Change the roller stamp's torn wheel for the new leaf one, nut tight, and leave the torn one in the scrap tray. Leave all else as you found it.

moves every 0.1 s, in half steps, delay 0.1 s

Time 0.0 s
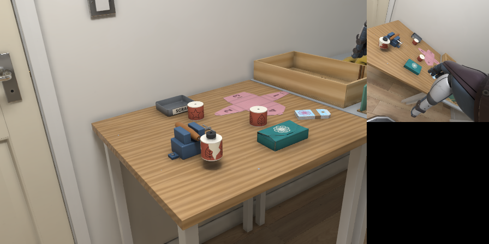C524 R593546416500600500465500594080t513490603i518589604m503590605r489590602l476588586e667492412

hold
B501504505
B503514517
B505529534
B507543549
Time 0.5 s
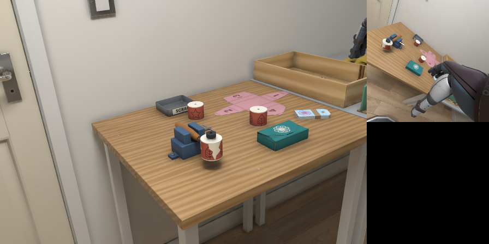C524 R583546410499600500459500591080t513490603i518589604m503590605r489590602l476588586e659492411

B508552560
B508557567
B508559570
B508557567
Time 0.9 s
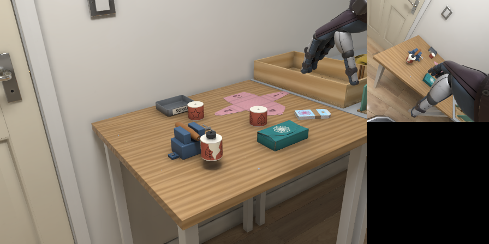C524 R555546391500600500444500583080t513490603i518589604m503590605r489590602l476588586e627492404

B508549558
B506538545
B504526530
B502512514
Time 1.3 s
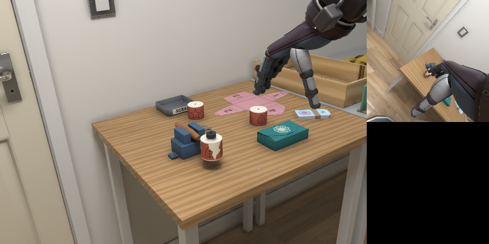C524 R534547371500600500432500574080t513490603i518589604m503590605r489590602l476588586e605492396

hold
hold
hold
hold
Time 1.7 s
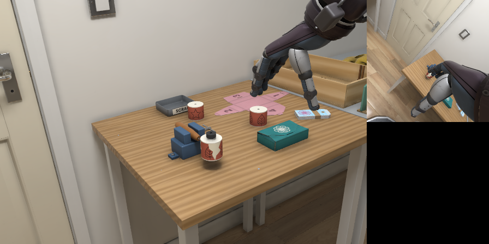C524 R535546372500600500433500574080t513490603i518589604m503590605r489590602l476588586e605492395

hold
hold
hold
R489516534500508500500t500504501i500496501m500495500r500495500l500497502e481510530
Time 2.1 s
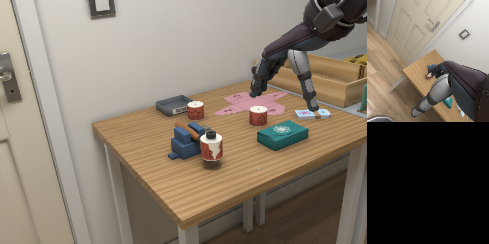C524 R535547372500600500433500574080t513490603i518589604m503589605r489590602l476588586e605492395

R476532567500518500500t500512501i500488501m500488500r500488500l500491504e469518549
R468546591500522500500t500510501i500487501m500488500r500488500l500491504e460528563
R466548597500524500500t500507500i500494500m500498500r500495500l500496502e462532561
R466548599500526500500t500516500i500494500m500497500r500495500l501496502e460538565
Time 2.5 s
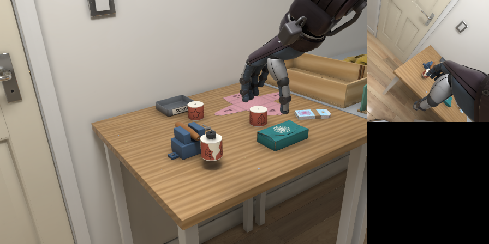C524 R529555388500600500444500583064t513501605i518576606m503579605r490578602l476579590e597497407

R466548597500526500500t500504500i500497500m500495500e465538557
R466548599500526500500m500495500e467542553
R466548599502526500500m500497500e469542545
R466548597502526500500l500499500e471542541
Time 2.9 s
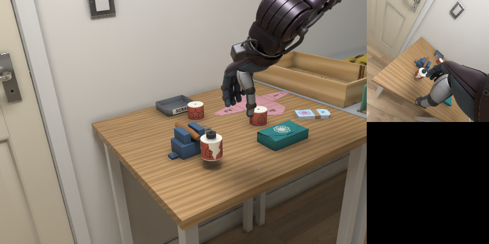C524 R521566411501600499462501593056t513505605i518573606m503574605r490575602l477576591e590506419

R466548597502524500500e471544537
R466548597502520502500e473550539
R468546595502516502500e475554541
R472540581502510500500e481550540
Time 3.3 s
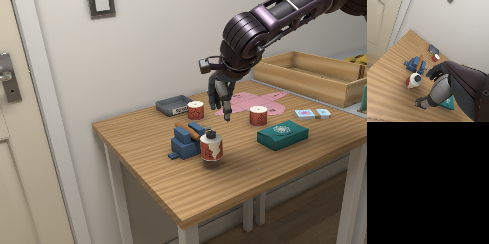C524 R514576431500600500475500597056t513505605i518573606m503574605r490574602l477575591e584516427

R478530565e485542534
R487516536e494524520
R496504510500500502500
R500498498
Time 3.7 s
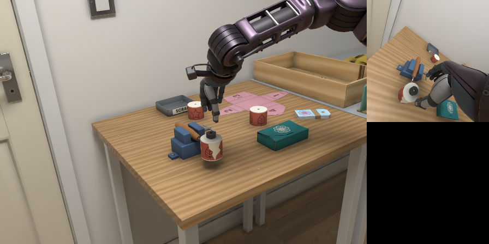C524 R511579438501600500476500597056t513505605i518573606m503574605r490574602l477575591e582522432

hold
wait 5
R502498496
hold
hold
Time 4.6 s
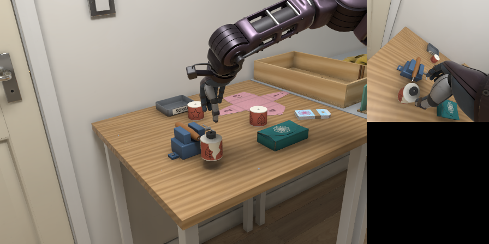C524 R512579438500600500476500597056t513505605i518573606m503574605r490574602l477575591e583521432

hold
R500522498500516500500t500504500i500496500m500495500r500495500l500495501e484506486
R500546498500530500500l500494500e471514473
R500558498502536500500t500504500m500495500r500495500l500494500e465520469
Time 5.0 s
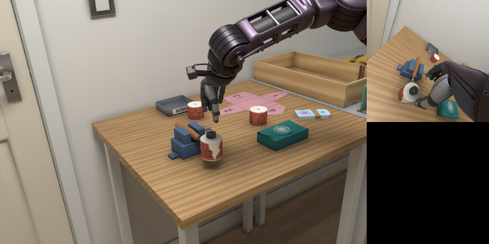C524 R512584438500600500487500599050t513507605i518570606m503570605r490571602l477571592e580523429

R500554500502532500500t500504500i500496500m500495500r500495500l500496500e469522475
R502542500500522500500t500504500i500496500m500495500r500495500l500495500
R502528498t500504500i500495500m500495500r500495500l500495500
R502512498t500504500i500495500m500495500r500495500l500495500
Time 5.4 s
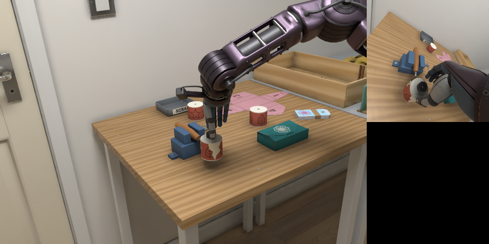C524 R512593438500600500503500600041t513512605i518566606m503565605r490565602l477565592e575527426

Rt500504500i500494500m500495500r500495500l500495500
Rt500504500i500494500m500495500r500495500l500495500
Rt500505500i500494500m500495500r500495500l500495500
Rt500505500i500494500m500495500r500495500l500495500
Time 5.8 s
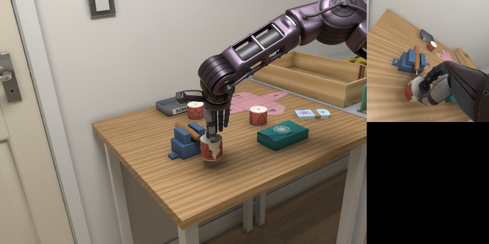C524 R512593438500600500502500600031t513516605i518559606m504559605r490560602l477559592e575527426

Rt500505500i500494500m500495500r500495500l500495500
Rt500505500m500495500r500495500l500495500
Rt500505500i500499500m500495500r500495500l500495500
Rt500505500i500499499m500495500r500495500l500495500
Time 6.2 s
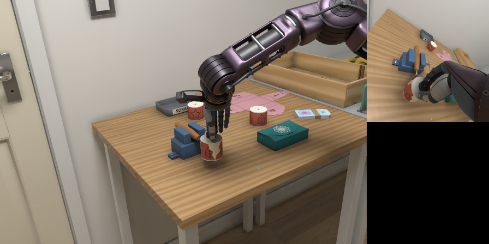C524 R512593438500600500502500600019t513522605i518556606m504552606r490552602l477552592e575527426

Rt500501500m500494500r500494500l500495500
Rt501514496i500489497m500496498r500495500l500497500
Rt502525491i499483495m500494496
R500500498500498500500t503527488i499482494m500493495
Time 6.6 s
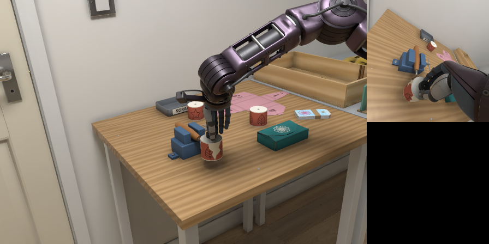C524 R512593438500600500502500600015t513525605i518555606m503551606r490546602l477548592e575527426

R500500498500488500500t503526489e508502514
R500500498500472500500t504527488i499481493m501491496r500499500l500499500e519506534
R500500498500450500500i499480493e533512557
R500498500500428500500i499479492
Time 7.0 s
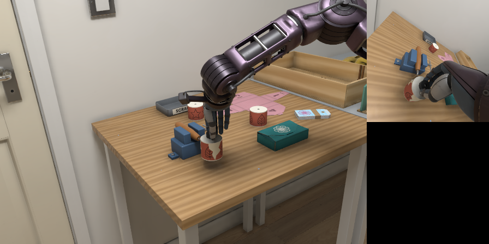C524 R512593438500600500489500599014t514526604i517555606m503550605r490546602l477547592e578528432

R500498500500416500500t501530486i500477491m501491496
R498498498500412500500t499533483i501474490e557508561
R496498496498412500500t496534482i501473489
R496498496498410500500t494533482
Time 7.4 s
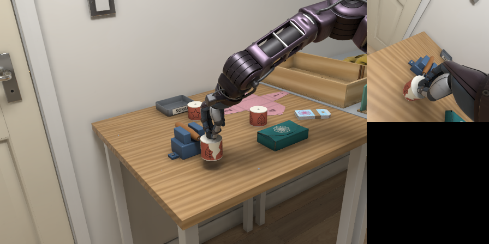C524 R513593439501600500436500577012t521527604i515556606m504547604r490545602l477547592e590530445

R496498494500414502500t492532483i502472488
R496500494500420502500
R498500494500442500500t498532483m501489495
R500500496500472500500
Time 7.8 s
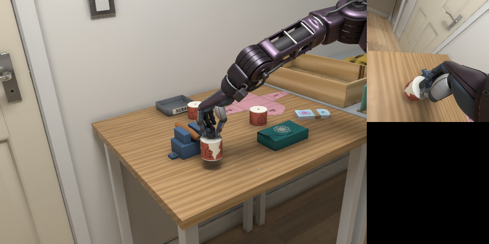C524 R512593438500600500404500526014t509527603i517555606m504552606r490545602l477547592e597535453

Rt506532484i499475489m500486494
hold
hold
Rt505517494i497488496m501493497
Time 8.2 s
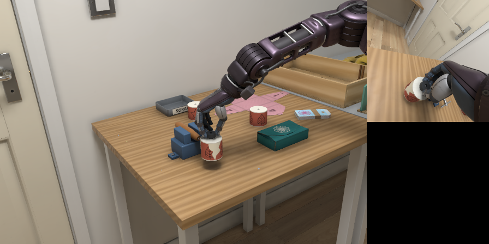C524 R512593439499600500403499523011t506528603i521553606m502551605r490545602l477547592e598536454

R502498496500502498500t502499500i498500500m502502500
R510498496t502496500i499503500m501504500r500502500l500502500
R514498488500500498500t502495500i499504500m501505500r500505500l500505500
R493498444t502489500i499507499m501508499r500516500l500515500
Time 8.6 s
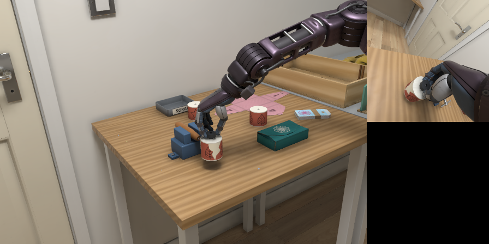C524 R513593438500600500403500523019t507526603i521559606m502556606r490546602l477548592e599535454

R466500411t503491502i497504499m501506499e445484459
R461500463t504495501i498502499m502501498
R479498557t504499501i499499500m501499500r501501499l500504500
R523500625m500498500
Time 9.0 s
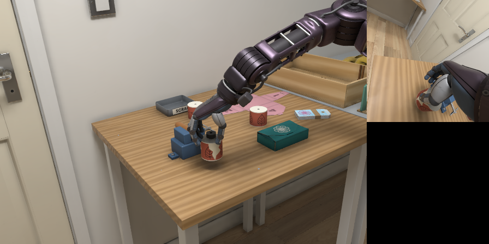C524 R507593430501600501403501523034t510517604i518563605m504564605r490561602l477562592e593535451

R555500619i500498500
R549500525t493505500
R518500412t498502500m500499500
R474498353t500501500e441466451
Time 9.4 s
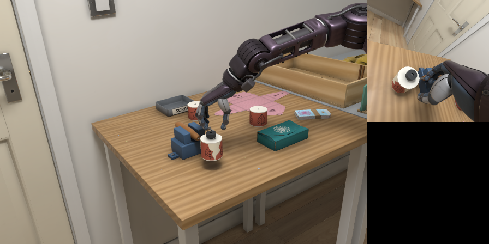C524 R515593444500600499403500523032t512517605i518561605m503562605r490562602l476563592e601535455

R445498367e419478438
R455498465r500498500
R482498582
R526502645
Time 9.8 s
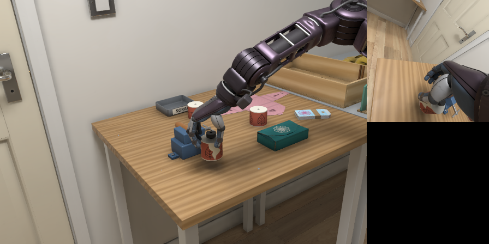C524 R507593433501600501403501523031t512518604i518561605m503561605r489562602l476563592e592535450

R557500623
R547498525
R518500412
R474498353e441468453
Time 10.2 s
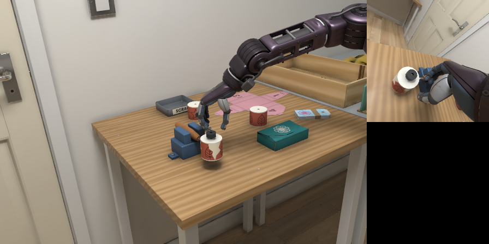C524 R515593441500600500403500523032t513517605i517564606m503561605r489561602l476563592e601536455

R445498367e421478440
R455500465e457504473
R482498582e512526520
R526500645e559530551
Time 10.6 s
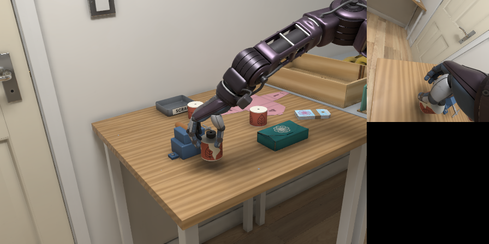C524 R507593429501600501403501523031t513517604i518561605m503561605r489562602l476563592e592535450

R557500625e575518552
R549498527
R516500410
R472498353
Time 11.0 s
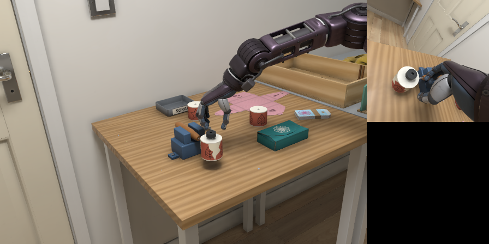C524 R515593441500600500403500523033t513517605i517564606m503561605r489561602l476563592e601535455

R445500367
R457498465
R484498580
R526500645498500502500
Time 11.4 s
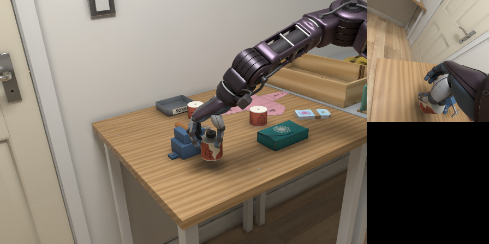C524 R507592433501600501403501523031t513517604i518561605m503561605r489562602l476563592e593536451

R555500625
R547498525e547490521
R516498410
R474498353
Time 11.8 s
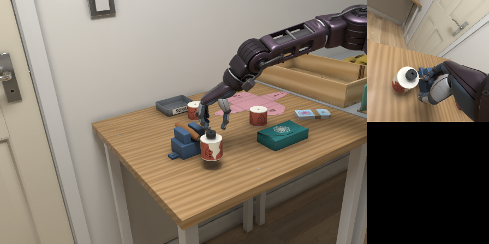C524 R515593444500600499403500523031t513517605i518561605m503561605r489561602l476563592e601535455

R445500369
R455500465
R482498580
R527500643
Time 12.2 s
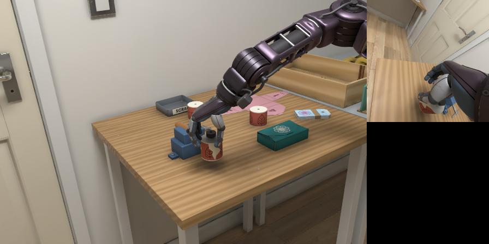C524 R507592429500600500403500523031t513517604i518561605m503561605r489562602l476563592e593536451

R557500625
R547498525e545490521
R518498410
R474498353
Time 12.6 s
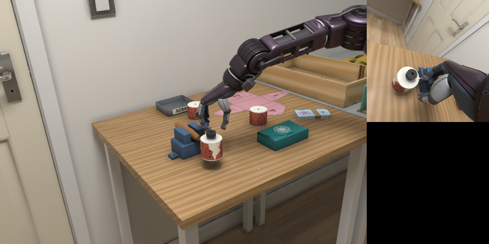C524 R515593444500600499403500523031t513517605i518561605m503561605r489561602l476563592e601535455

R445500367
R455500465
R482498580
R526500645
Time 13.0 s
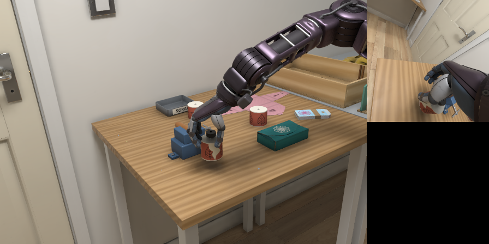C524 R507592433500600500403500523031t513517604i518561605m503561605r489562602l476563592e593536451

R555500625
R547498525e545490521
R518498410
R474498353
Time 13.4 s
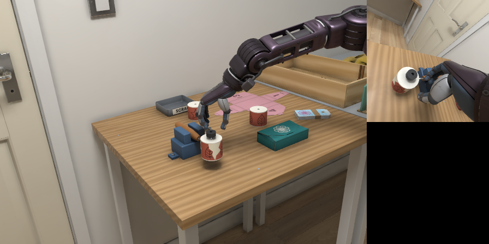C524 R515592441500600500403500523032t513517605i517564606m503561605r489561602l476563592e601536456

R445500367
R455500465
R484498582
R527500643
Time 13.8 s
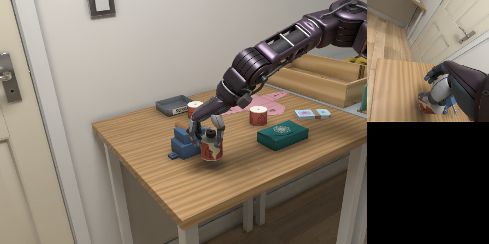C524 R507592433500600500403500523031t513517604i518561605m503561605r489562602l476563592e593536451

R555500625
R547498525e547490521
R518498410
R474496353
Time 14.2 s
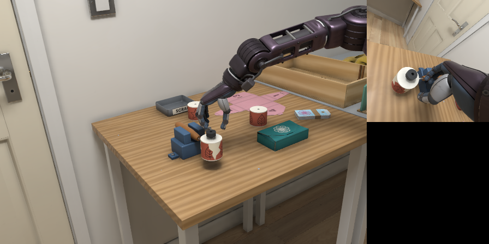C524 R515592441500600500403500523033t513517605i517564606m503561605r489561602l476563592e601536456

R445500369
R457500467
R484498582
R527500643
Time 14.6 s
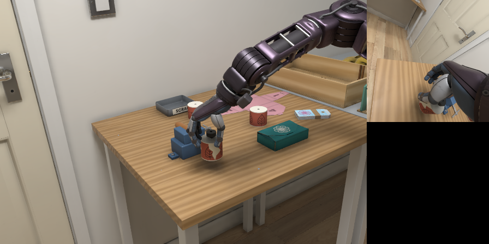C524 R507592429500600500403500523031t513517604i518561605m503561605r489562602l476563592e593536451

R555500625
R547500523e545490521
R518500412
R475496361
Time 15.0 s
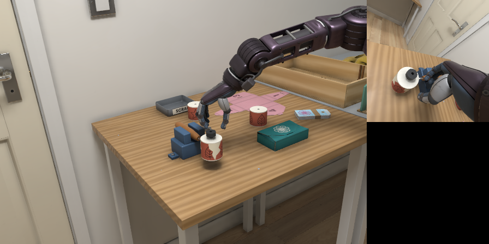C524 R515593444500600499403500523031t513517605i518561605m503561605r489561602l476563592e601536456

R453498383
R475500473
R506500564
R518500576
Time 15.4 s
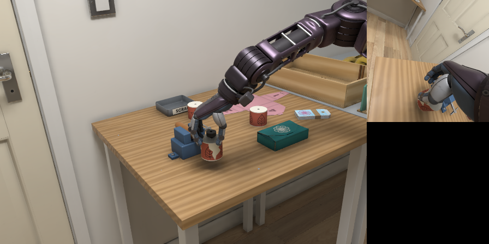C524 R509592430500600500403500523031t513517604i518561605m503561605r489562602l476563592e595536452

R511500534
R500498500
hold
hold
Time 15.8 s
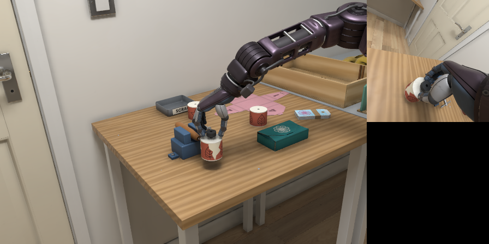C524 R511592438500600500403500523031t513517604i518561605m503561605r489561602l476563592e597537454

Rt500505500i500495500m500495500r500495500l500495500
R500500498500502500500
Ri500495500m500495500r500495500l501495500
R500498496500500500500t500504500i500495500m500495500r500495500l501494500
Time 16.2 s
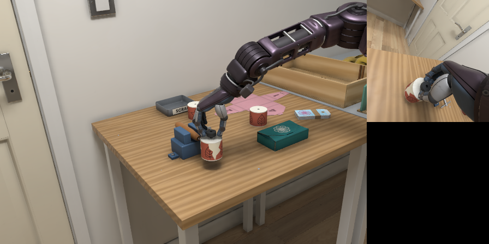C524 R511592438500600500403500524022t513522605i518556605m504556605r489557602l477558592e597537454

Rt500504500i500495500m500495500r500495500l500494500
R500498498t500501500i500499500m500499500r500494500l500495500
Rt501506499i500497499m500498499
Rt501511497i499495498m500497498
